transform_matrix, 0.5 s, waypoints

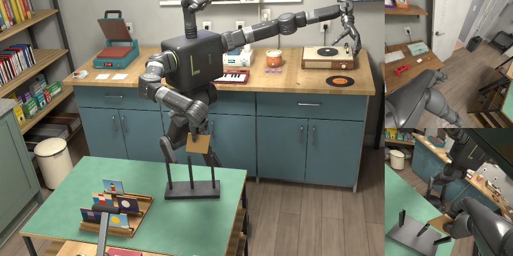R 460 -343 293, -11 -5 -99, -77 63 5, 2, tips 15 37 124, 24 54 126, 7 54 125, -10 43 56, -22 42 51. L 499 575 449, -2 -74 -67, -94 -21 25, 96, tips 15 12 123, 21 -106 124, 4 -106 125, -13 -107 122, -28 -104 102. Base. Camera 1719 -1150 1215, -73 46 -50, 58 81 -9
right matrix: -0.624 -0.774 -0.107 0.460 -0.775 0.630 -0.047 -0.343 0.103 0.053 -0.993 0.293; gripper: 0.002; thumb: 0.015 0.037 0.124; index: 0.024 0.054 0.126; middle: 0.007 0.054 0.125; ring: -0.010 0.043 0.056; little: -0.022 0.042 0.051
left matrix: 0.329 -0.944 -0.015 0.499 -0.640 -0.212 -0.738 0.575 0.694 0.253 -0.674 0.449; gripper: 0.096; thumb: 0.015 0.012 0.123; index: 0.021 -0.106 0.124; middle: 0.004 -0.106 0.125; ring: -0.013 -0.107 0.122; little: -0.028 -0.104 0.102
base: 0.000 0.000 0.000

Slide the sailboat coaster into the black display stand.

right matrix: -0.625 -0.773 -0.106 0.463 -0.774 0.632 -0.046 -0.339 0.102 0.053 -0.993 0.287; gripper: 0.000; thumb: 0.016 0.046 0.121; index: 0.023 0.049 0.124; middle: 0.006 0.051 0.124; ring: -0.010 0.043 0.055
left matrix: 0.330 -0.944 -0.017 0.499 -0.640 -0.210 -0.739 0.574 0.694 0.255 -0.673 0.451
base: 0.000 0.000 0.001
